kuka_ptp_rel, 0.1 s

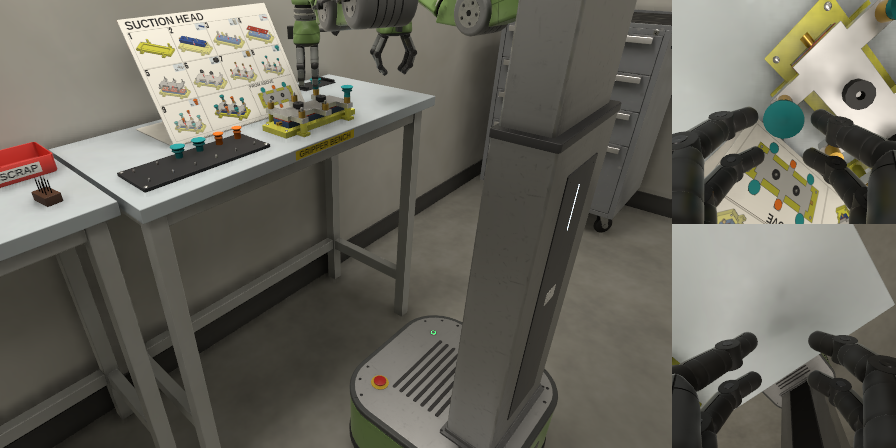R joints 12 -29 86 55 121 146 -125, 450 -279 956, 0 0 -100, -59 -81 0, 40, tips 19 -28 147, 18 28 147, -18 28 146, -18 -28 147. L joints -28 27 41 36 132 131 115, 569 -64 949, 0 0 -100, -70 71 0, 41, tips 18 29 147, 18 -29 147, -18 -24 146, -18 25 146. Torso joints 751. Base. Camera -385 821 1258, 60 -62 -51, -72 -69 -2

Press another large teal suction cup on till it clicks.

R: GRIP(40.1)
L: GRIP(40.5)
